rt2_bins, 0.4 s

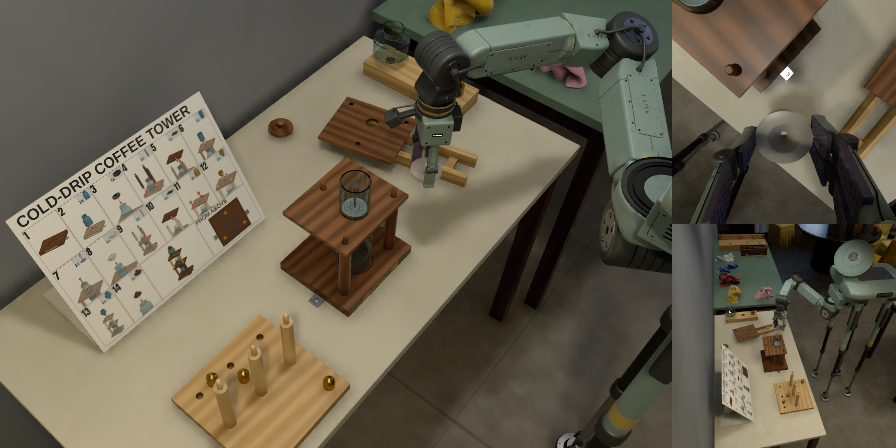R 611 22 200, 0 0 -100, 70 -72 0, 55. Base. Camera 165 818 1156, 40 -48 -78, -77 -64 0

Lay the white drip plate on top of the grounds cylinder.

0 147 180 185 129 127 162 159 128 128 128
